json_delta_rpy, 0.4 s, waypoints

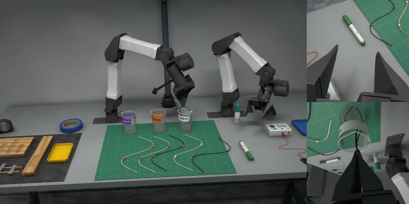R 189 56 932, 5 46 -88, -100 8 -1, 2. L 309 354 916, 66 -45 -60, -61 -79 -7, 75. Camera 1515 -85 1535, -91 0 -40, 2 100 -4

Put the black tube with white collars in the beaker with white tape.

{"right": {"position": {"x": 6.1, "y": 8.1, "z": -27.5}, "rotation": {"roll": 0.2, "pitch": -0.5, "yaw": 9.9}, "grip": 0.02}}
